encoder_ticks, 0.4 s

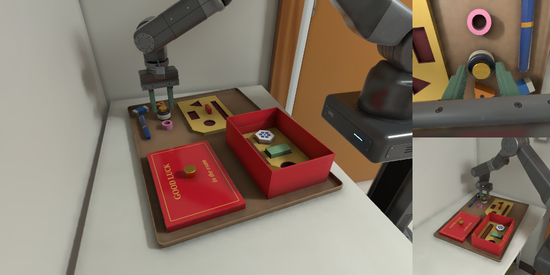R joints 12 63 56 0 60 -111, 684 -201 46, 0 0 -100, 99 16 0, 42. Torso joints 434. Base. Camera 670 538 433, -14 -81 -58, -98 18 -2
2186,2769,2687,2047,2736,782,42,434,0,0,2048

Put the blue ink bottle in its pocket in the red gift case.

2185,2769,2687,2047,2737,777,17,434,0,0,2048
